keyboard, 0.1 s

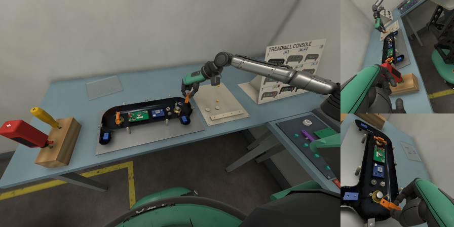R 98 417 442, 0 100 1, -96 0 28, 0, tips 15 37 124, 16 58 125, 6 45 63, -10 43 56, -22 41 51. L -521 292 96, 0 100 -1, -87 0 -49, 16, tips 17 -25 107, 17 -68 108, 6 -43 74, -10 -41 66, -21 -39 59. Base. Head -15 47. Camera 515, 2 79 62, 100 -2 0

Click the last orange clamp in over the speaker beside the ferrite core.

R> a7 s3 q4 L> x1
